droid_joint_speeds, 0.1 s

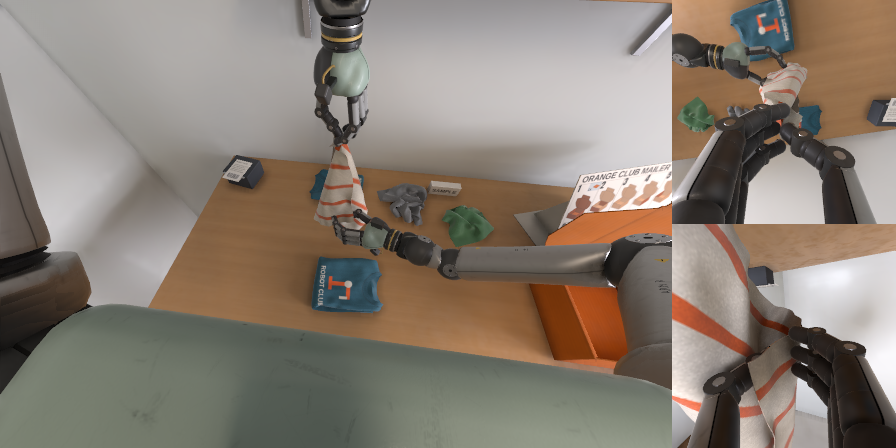R joints 66 43 -121 108 31 4 -31, 486 43 1018, 37 92 -13, -93 38 1, 11, tips 0 -15 144, 23 14 146, 0 14 146, -23 14 146. L joints 137 11 -119 91 -72 45 60, 524 51 1284, 0 0 -100, 26 97 0, 0, tips 0 5 143, 23 -3 145, 0 -11 147, -23 -4 145. Torso joints 854. Base. Head 7 57. Camera 125 8 1566, 53 7 -84, 13 -99 0

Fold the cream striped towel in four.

[0.02, 0.00, 0.00, -0.03, -0.03, 0.05, 0.03, 1.00, 0.000, 0.000, 0.000, 0.000, 0.000, 0.000, 0.000, 0.000, 0.000, 0.000, 0.000, 0.000, 0.00, 0.00, 0.00, 0.00, 0.00, 0.00, 0.00, 1.00, 0.000, 0.000, 0.000, 0.000, 0.000, 0.000, 0.000, 0.000, 0.000, 0.000, 0.000, 0.000, 0.000, 0.000, 0.000, 0.00, 0.00, 0.00]
